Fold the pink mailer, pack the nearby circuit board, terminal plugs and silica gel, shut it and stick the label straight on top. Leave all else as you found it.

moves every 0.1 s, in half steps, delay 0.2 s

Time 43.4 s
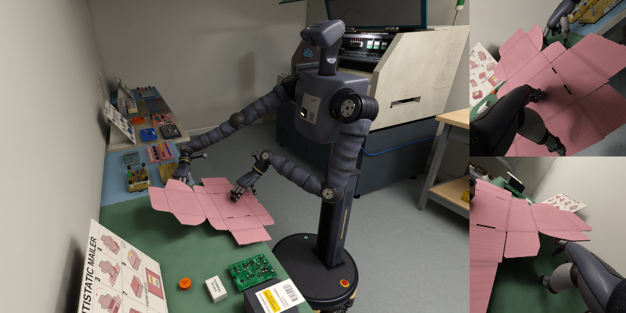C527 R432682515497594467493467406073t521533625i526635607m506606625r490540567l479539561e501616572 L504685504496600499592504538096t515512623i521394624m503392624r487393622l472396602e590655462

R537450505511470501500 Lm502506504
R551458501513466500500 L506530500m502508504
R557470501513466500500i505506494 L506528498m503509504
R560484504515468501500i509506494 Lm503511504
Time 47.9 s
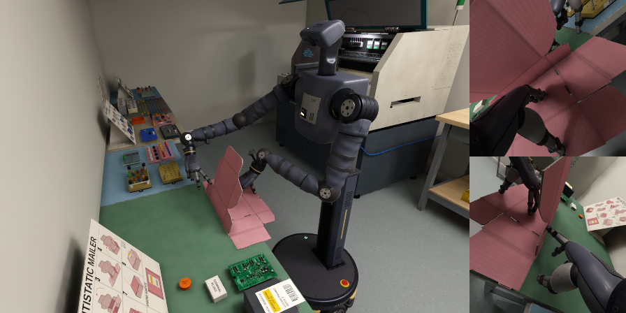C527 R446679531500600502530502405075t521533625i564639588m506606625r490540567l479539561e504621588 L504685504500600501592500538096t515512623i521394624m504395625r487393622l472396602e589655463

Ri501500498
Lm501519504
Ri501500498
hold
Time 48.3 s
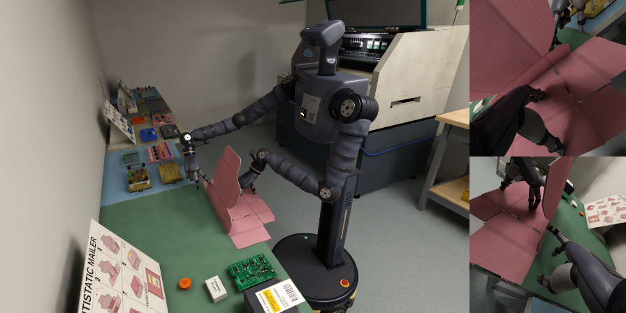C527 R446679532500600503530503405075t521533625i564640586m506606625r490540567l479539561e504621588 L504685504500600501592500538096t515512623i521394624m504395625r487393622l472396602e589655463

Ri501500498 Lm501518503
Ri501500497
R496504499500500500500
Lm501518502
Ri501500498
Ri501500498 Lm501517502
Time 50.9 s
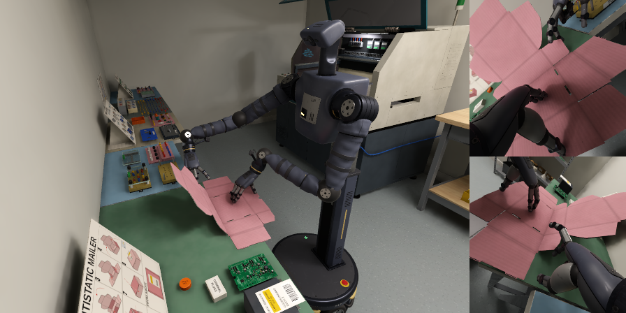C527 R444677538500600503527503404075t521533625i565640577m506606625r490540567l479539561e503619592 L505685504500600501592500538096t515512623i521394624m504394626r487393622l472396602e589655463

R473518519 Lm501516503
R480514509
R489508504
R494504502
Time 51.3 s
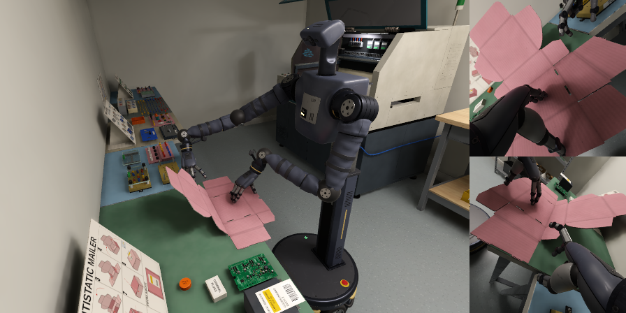C527 R439680544500600503527503404075t521533625i565640577m506606625r490540567l479539561e500616587 L504685504500600501592500538096t515512623i521394624m504394626r487393622l472396602e589655463

Lm501515503
hold
Ri489502508
Ri487502510
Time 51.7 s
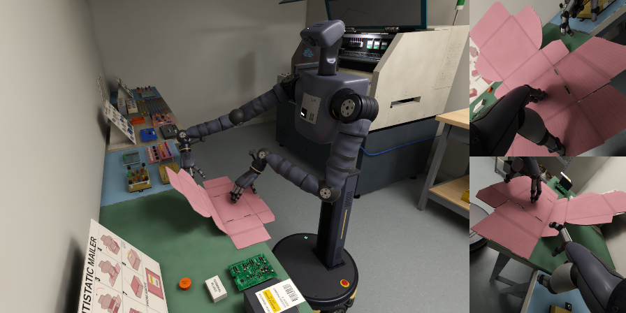C527 R438680544500600503527503404075t521533625i565640577m506606625r490540567l479539561e500615587 L504685504500600501592500538096t515512623i521394624m504394626r487393622l472396602e589655463

Ri487502510
Ri486501509
Ri486500508 Lm502515502
Ri486499508
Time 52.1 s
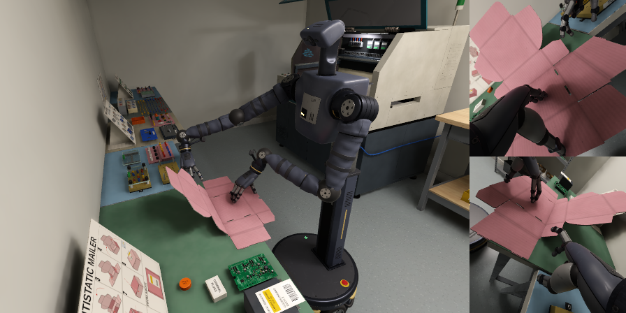C527 R438680544500600503527503404077t521533625i548644589m506606625r490540567l479539561e500615587 L504685504500600501592500538096t515512623i521394624m504394626r487393622l472396602e589655463

Ri486498507
Ri487497507
Ri491495507
Ri495492509
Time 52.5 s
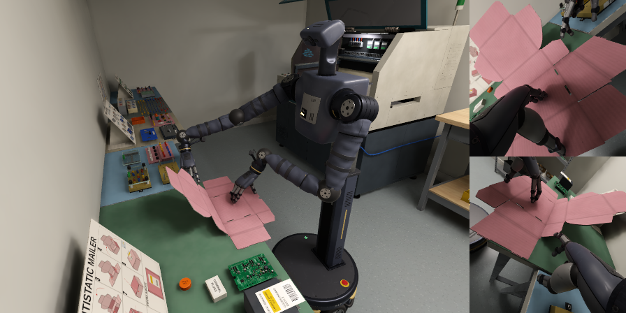C527 R438680544500600503527503404076t521533625i530642598m506606625r490540567l479539561e500615587 L504685504500600501592499538096t515512623i521394624m504394625r487393622l472396602e589655463

Ri498492508 Lm501515503
hold
hold
R496504495505500503500
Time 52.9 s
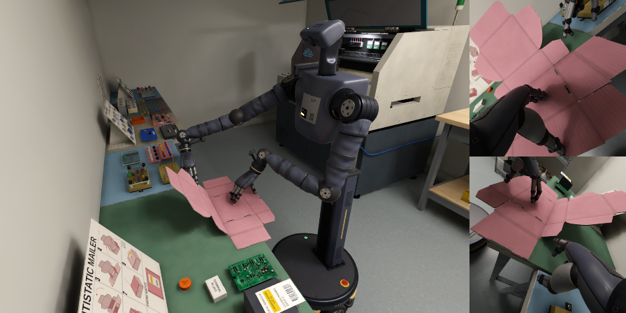C527 R438680544500600503527503404072t521533625i525633608m506606625r490540567l479539561e500615587 L504685504500600501592499538096t515512623i521394624m504394625r487393622l472396602e589655463

R494506489509500503500 Lm501515504
R499508477509500503500
R507504470507500502500
R515500476 Lm501515503
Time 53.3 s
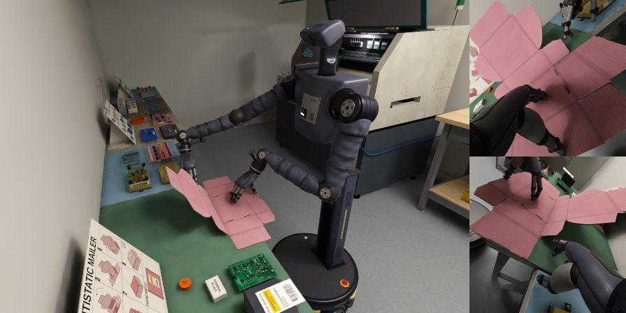C527 R438681542497600508527509404072t521533625i525633608m506606625r490540567l479539561e500615585 L505685504500600501592499538096t515512623i521394624m504394625r487393622l472396602e589655463

R523496486499500498500
R530496501495502497500
R535498510493504498500i501502497
R542496512496508499500i502505495
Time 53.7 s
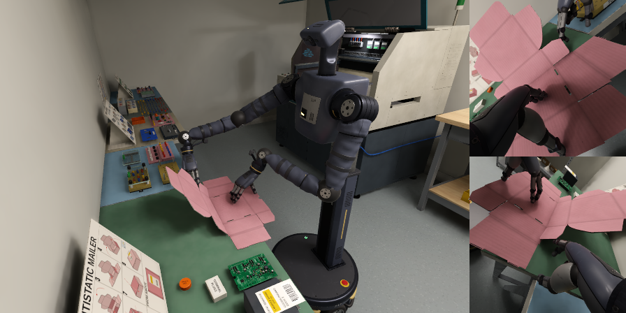C527 R443680539498600509526509404072t521533625i524632609m506606625r490540567l479539561e503620590 L504685504500600501592499538096t515512623i521394624m504394625r487393622l472396602e589655463

R549492509499512504500i503505495e536526572 Lm501514503
R554484499507514510500e533516571
R557476488518514515500i502500501
R554470472524514517500i501496504
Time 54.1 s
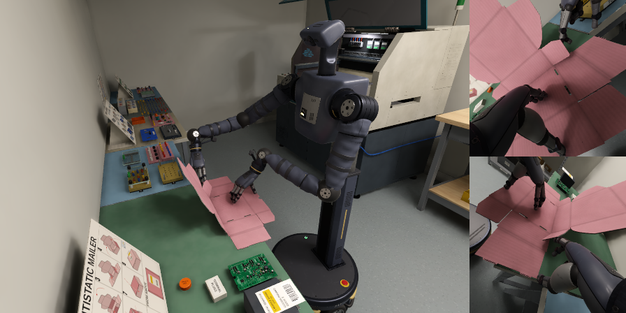C527 R454678541495599510518510402074t521533625i526636605m506606625r490540567l479539561e511625606 L504685504500600501592500538096t515512623i521394624m504394625r487393622l472396602e589655463

R550470461526516515500i500494506
R544472448523520512500i499492506
R537480440519524507500i498494505
R527492433511528503500i498499501
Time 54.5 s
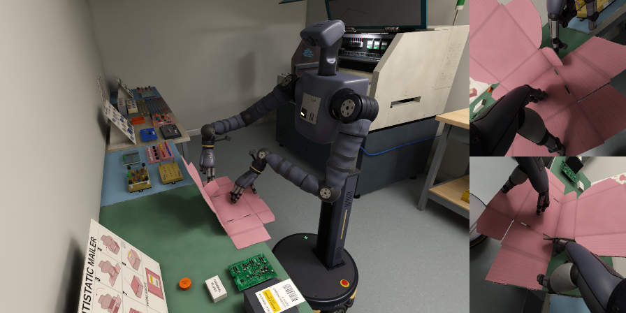C527 R465671534485595529503529404070t521533625i525629611m506606625r490540567l479539561e512625607 L505685504500600501592499538096t515512623i521394624m504393625r487393622l472396602e589655463

R515504430504532501500i499506495
R502516434500528500500i500510492
R492524444499520498500i501507494
R488522462499512498500i503506494
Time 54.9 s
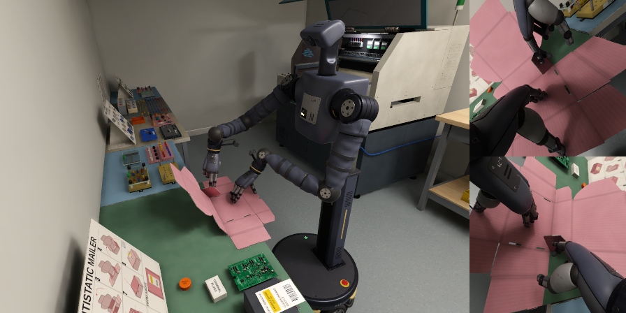C527 R469671520491593536482534408070t521533625i523629611m506606625r490540567l479539561e510628595 L505685504500600501592500538096t515512623i521394624m504393625r487393622l472396602e589655463

R489514478500504500500i504506494 Lm502515503
Ri504505495
R496504499i502502498
Ri499497503
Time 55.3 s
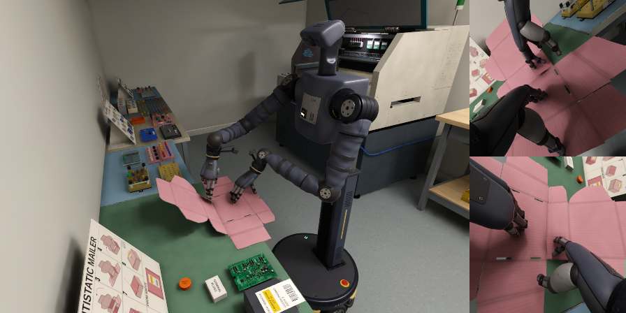C527 R468674514494593537477534409074t521533625i527637604m506606625r490540567l479539561e510629588 L505685504500600501592500538096t515512623i521394624m504394625r487393622l472396602e589655463

R496502501i496493507 Lm501514503
R501496508
R506490517500498500500i497496504
R506484532500492500500i498497502
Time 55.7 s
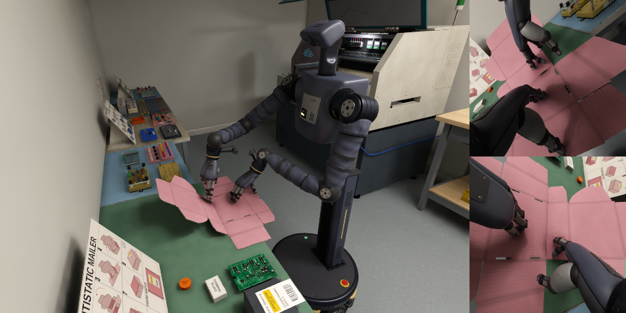C527 R468673515493593536477534409071t521533625i525632609m506606625r490540567l479539561e510629589 L505685504500600501592500538096t515512623i521394624m504394625r487393622l472396602e589655463

R503482543500484500500
R498486551499478498500
R490494554499474498500
R477502554497474497500
